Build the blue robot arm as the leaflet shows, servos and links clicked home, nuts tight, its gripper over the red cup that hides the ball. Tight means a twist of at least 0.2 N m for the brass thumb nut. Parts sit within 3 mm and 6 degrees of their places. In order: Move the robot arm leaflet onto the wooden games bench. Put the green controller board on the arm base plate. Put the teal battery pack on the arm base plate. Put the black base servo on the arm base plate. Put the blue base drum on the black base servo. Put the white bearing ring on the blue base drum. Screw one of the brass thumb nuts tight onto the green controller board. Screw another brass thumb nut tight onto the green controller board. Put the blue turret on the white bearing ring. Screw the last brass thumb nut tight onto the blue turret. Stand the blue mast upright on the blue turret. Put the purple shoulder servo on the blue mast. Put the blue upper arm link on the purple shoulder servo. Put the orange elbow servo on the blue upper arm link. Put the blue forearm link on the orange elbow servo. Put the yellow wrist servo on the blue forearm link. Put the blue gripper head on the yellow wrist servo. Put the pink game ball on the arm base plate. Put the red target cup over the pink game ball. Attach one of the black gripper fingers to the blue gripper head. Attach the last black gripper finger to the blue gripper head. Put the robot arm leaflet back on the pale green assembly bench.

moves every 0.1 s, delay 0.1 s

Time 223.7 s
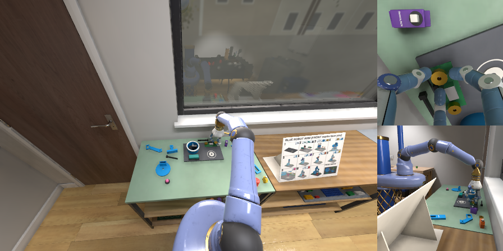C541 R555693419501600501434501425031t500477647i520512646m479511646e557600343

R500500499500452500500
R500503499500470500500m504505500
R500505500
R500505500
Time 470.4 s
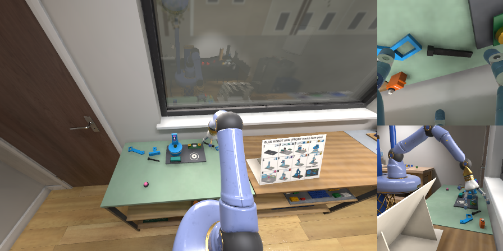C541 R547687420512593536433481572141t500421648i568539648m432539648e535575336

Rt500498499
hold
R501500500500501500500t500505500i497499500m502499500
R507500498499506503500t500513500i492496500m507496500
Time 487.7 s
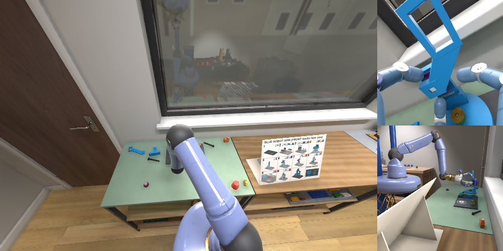C541 R477668404488513598548587494050t500467634i529517634m472516633e492581325

R503499478
R503500481
R501500489
R500500496
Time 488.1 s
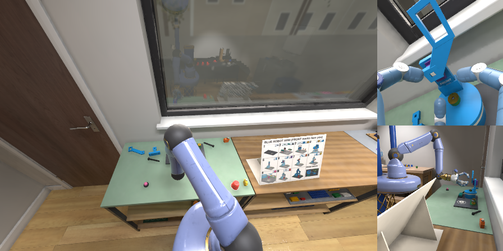C541 R478668396488513598548587494050t500467634i529516634m472516633e491579324

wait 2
Rm499500501
Rt500494505i505503505m494503505
Rt500480513i518511513m482511513
Rt500467513i530517513m470517513
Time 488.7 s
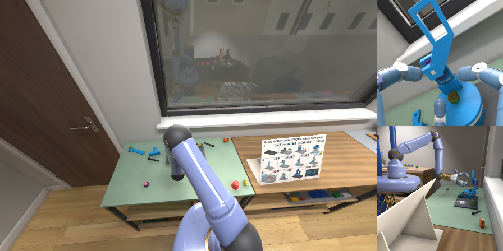C541 R478668396488513598548587494058t500463637i532518637m468518637e491579323

Rt500464507i534520507m466520507
Ri521512501m478513501
Rt500484498i513507498m487508498
Ri505503499m495503499
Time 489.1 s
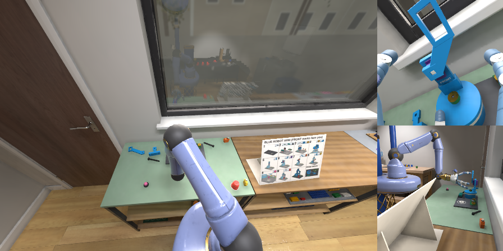C541 R478668396488513598548587494138t500424648i567539648m433539647e491579323

hold
hold
R501494492t500505501i497499500m502498500
R501489483t500514500i493496500m507496500
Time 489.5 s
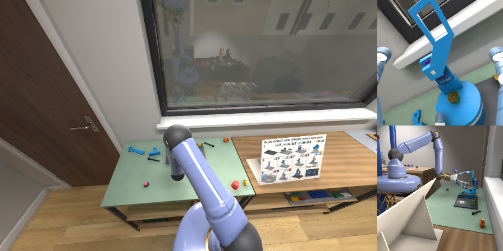C541 R478668395488513598548587494142t500418646i571541647m429541647e491579323

R502489475i490494500m510494500
R502492472t500509500i491494500m510495500
R503499473t500505500i491495500m509495500
R502506475t500504500i491495499m509495499
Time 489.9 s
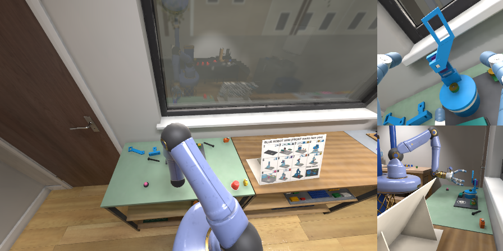C541 R479664384488513598548587494120t500433647i560534647m441534647e490574319

R502510479t500504500i491495500m509495500
R501510484t500505500i490494500m510494500
R501506492t500507500i490494500m510494500
Rt500508500i490494500m510494500
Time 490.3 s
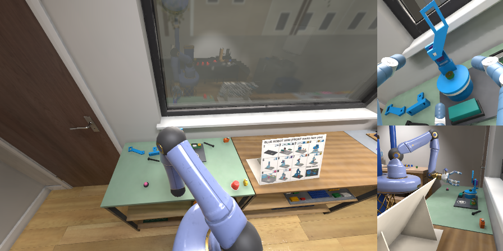C541 R480667376488513598548587494099t500439647i548528647m452528647e486578319

R500500500t500508500i490494500m510494500
Rt500508500i490494500m510494500
Rt500508500i490494500m510494500
Rt500509500i489494500m511494500
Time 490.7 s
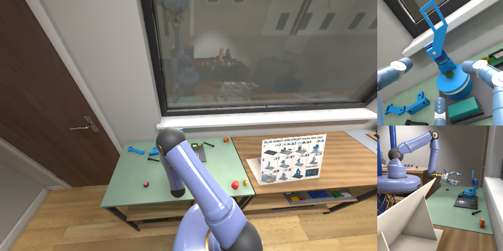C541 R480668376488513598548587494073t500449647i536521647m464521647e486579319

Rt500512500i489494500m511494500
Rt500512500i489494500m511494500
R502500501t500512500i495497500m505497500
R508499504500504502500t500513500i496498500m504498500
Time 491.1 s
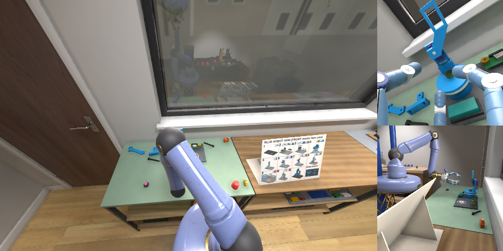C541 R480668376488513598548587494045t500463647i523514647m477514647e486579319

R518499509500510506500t500502499i497498499m503498499
R531498514500515510500t500505498i490494496m510494496
R544498517500521515500t500504500i499500500m501500500e513496508
R556498518501528520500t500503501i502501501m498501501e514495507
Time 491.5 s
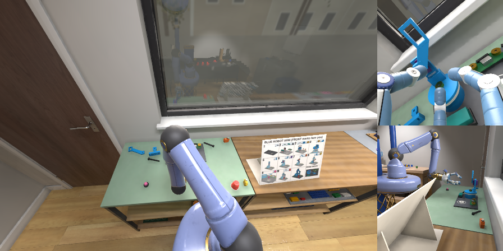C541 R491667381504512599536592487029t500472646i517510645m483510645e489578321

R566498515503534524500t500503501e518494509
R576499509506540528500t500505498i494496497m506496497e523493510
R583501501511545533500t500502500i501500500m499500500e525491510
R583505490516549537500e528492510
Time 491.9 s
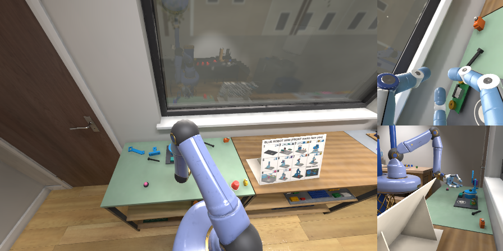C541 R522667386549516586489599487026t500477646i517510645m483510645e497576325

R580508478522554539500e532491510
R573512469528559539500e535490508
R560517463534563539500e537490506
R544521462540567537500e538490504
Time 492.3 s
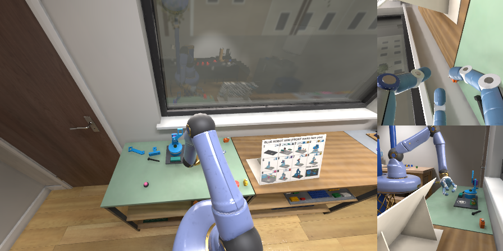C541 R557672374586535537450571549031t500476647i521511646m479511646e510573329

R528522467543570533500e540491503
R513522478545572529500e539491500
R501519492546574525500e538491498
R495514507545576522500
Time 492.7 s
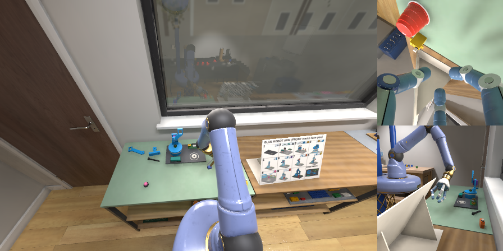C541 R566684361565574482532495595032t500476647i521512646m479512646e530568330

R495507522543577519500
R500500531539577516500
R507495534534578514500
R515491533529575513500e534494490
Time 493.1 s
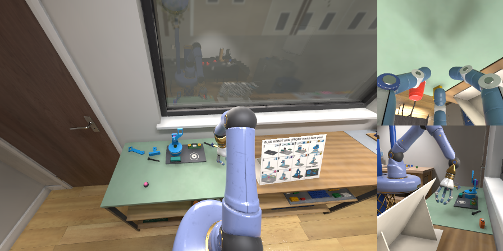C541 R564686370525595482597477513032t500476647i521512646m479512646e541565329

R520488533524571512500e532495489
R525484532520565512500
R527483530517557512500
R527483526515548511500
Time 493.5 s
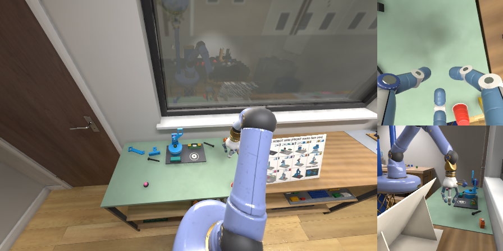C541 R572680385500600505561504421032t500476647i521512646m479512646e553563325

R526485521512540509500
R521488515509530507500
R515491510507520505500
R508495505504510503500
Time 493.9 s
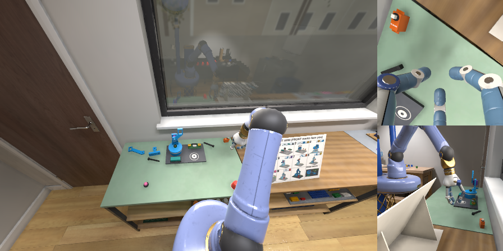C541 R582675393495597523510523403032t500476647i521512646m479512646e558563322

R503498502
hold
R500500500500500500500
hold
R499501503
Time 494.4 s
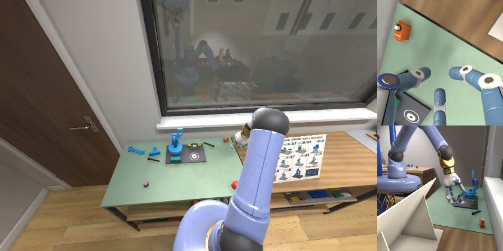C541 R584674394494597525504525403032t500476647i521512646m479512646e559562322

R498507511
R497513521500501500500
R497519530e503525520
R497521534
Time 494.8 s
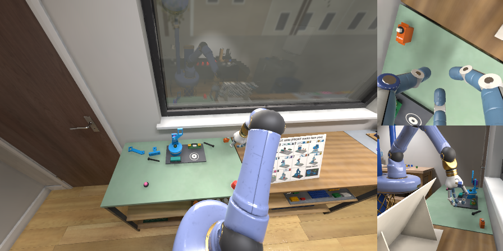C541 R583677399494597525503525403032t500476647i521512646m479512646e559566326

R498520534
R497518532
R497514527
R498511523
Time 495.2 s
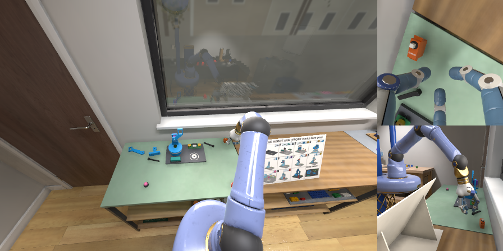C541 R582686414494597524503524403032t500476647i521512646m479512646e559581335

R499507518
R499505513
R499502506
R500500502
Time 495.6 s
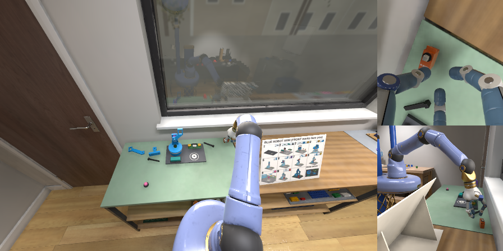C541 R581689422494597525503525403032t500476647i521512646m479512646e559590340

hold
hold
Rt500489500i501501500m500501500
hold
Rt500491500
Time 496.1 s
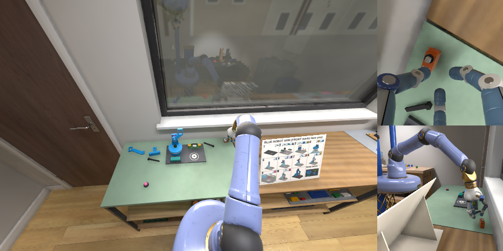C541 R581689422495597525503525403033t500474647i521512646m479512646e559590340

hold
hold
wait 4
R500501501
R500502503
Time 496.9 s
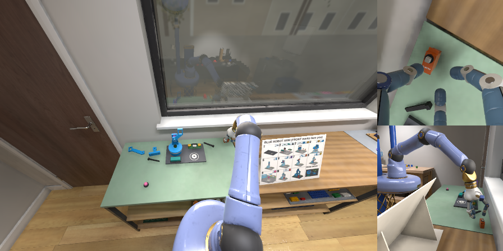C541 R581689422495597525503525403040t500465647i522512646m479512646e559590340

R500503504
R499503504
R499503504
R500503504
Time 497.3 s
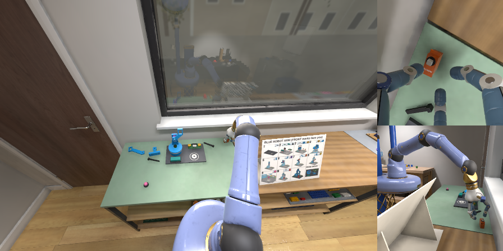C541 R581690424495597525503525403040t500465647i522512646m479512646e559593340

R500503505500501500500
R500503504
R500505503
R500505502
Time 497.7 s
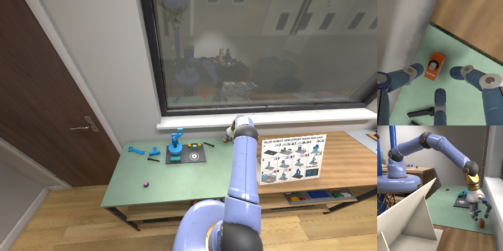C541 R581692426495597525502525403040t500465647i522512646m479512646e558596341

R500505502
R499505502
R499505502
R500505501
